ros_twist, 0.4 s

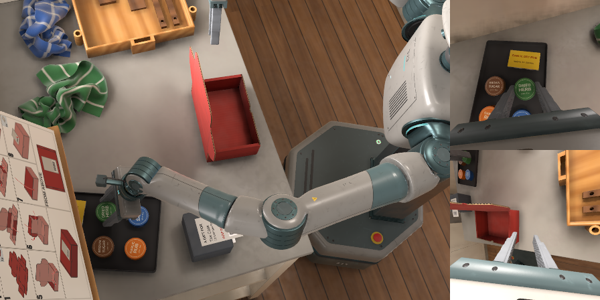R 652 -133 136, -9 46 -88, 16 -87 -47, 44. L 868 410 43, 38 13 -91, 31 -95 0, 55. Base. Camera 672 849 1616, -6 -39 -92, -99 -11 11

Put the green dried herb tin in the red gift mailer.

right_twist: {linear: {x: 0.000, y: 0.000, z: 0.000}, angular: {x: 0.00, y: 0.00, z: 0.00}}
right_gripper: {position: 0.044}
left_twist: {linear: {x: -0.195, y: -0.050, z: 0.138}, angular: {x: -0.01, y: 0.03, z: 0.00}}
left_gripper: {position: 0.042}
cmd_vel: {linear: {x: 0.000, y: 0.000}, angular: {z: 0.000}}
